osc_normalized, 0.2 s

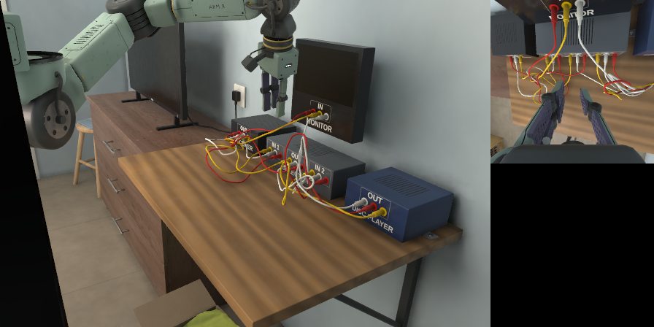R 735 -59 225, 20 23 -95, -4 -97 -24, 28. Base. Camera 148 -783 458, 53 76 -38, 83 -56 2

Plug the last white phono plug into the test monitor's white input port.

[-0.272, 0.106, 0.020, -0.069, 0.061, 0.009, 0.54, 0.000, 0.000, 0.000]
